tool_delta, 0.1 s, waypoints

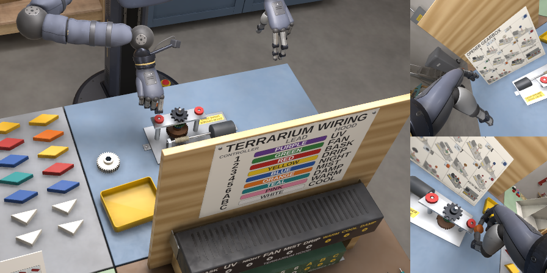R 29 1434 1246, 0 100 0, 36 0 -93, 8, tips 18 31 106, 18 63 108, 6 45 63, -10 43 56, -22 42 51. L 352 1238 1369, 0 100 0, -43 0 90, 96, tips 15 12 123, 23 -106 124, 6 -106 125, -10 -41 67, -21 -39 60. Camera 1571, 10 78 62, 99 -13 0

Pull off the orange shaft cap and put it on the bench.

R434480536501501500492t500503498i501494497m500499500r500500500l501499500 L500500500500500500500t500500500i499500500m500500500r500501500l500500500
